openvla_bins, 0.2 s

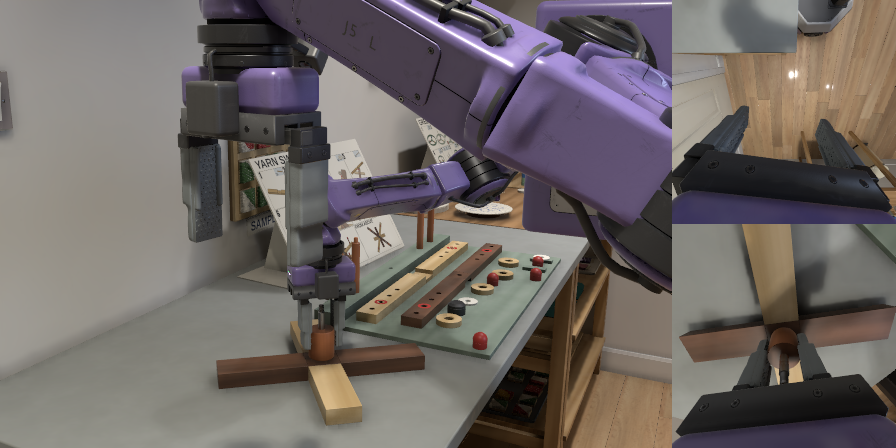R -22 174 1090, 0 97 24, 97 -6 25, 38. L -63 8 533, -1 97 24, 78 15 -60, 94. Base. Camera 490, 0 -97 -24

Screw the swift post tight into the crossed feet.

128 128 128 128 210 148 0 128 128 128 128 128 128 255 128 128 128
